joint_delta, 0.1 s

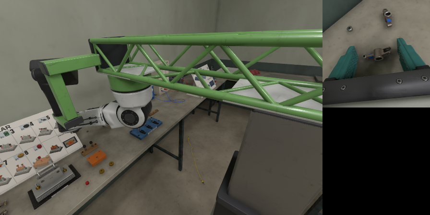R joints -29 76 111 101 -9 -32 104, 865 -287 874, 61 -63 -47, -72 -70 0, 76. Torso joints 444. Base. Camera -42 298 1504, 55 -68 -48, -79 -61 -5

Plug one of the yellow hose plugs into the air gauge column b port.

R500490501492512504499500 B500500500
